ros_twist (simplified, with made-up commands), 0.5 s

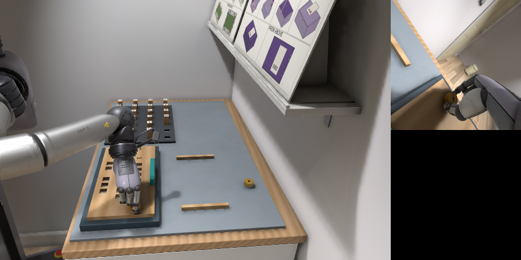R 337 -424 51, 0 -1 -100, -12 -99 1, 11, tips 14 23 104, 13 56 105, 5 37 52, -8 36 47. Base. Camera 250 -996 552, 34 82 -47, 93 -37 3

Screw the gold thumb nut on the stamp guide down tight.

twist: {linear: {x: 0.001, y: -0.001, z: 0.000}, angular: {x: 0.01, y: 0.00, z: -0.44}}
gripper: {position: 0.000}
thumb: {thumb_x: 0.000, thumb_y: 0.000, thumb_z: 0.000}
index: {index_x: 0.000, index_y: 0.000, index_z: 0.000}
middle: {middle_x: 0.000, middle_y: 0.000, middle_z: 0.000}
ring: {ring_x: 0.000, ring_y: 0.000, ring_z: 0.000}
cmd_vel: {linear: {x: 0.000, y: 0.000}, angular: {z: 0.000}}
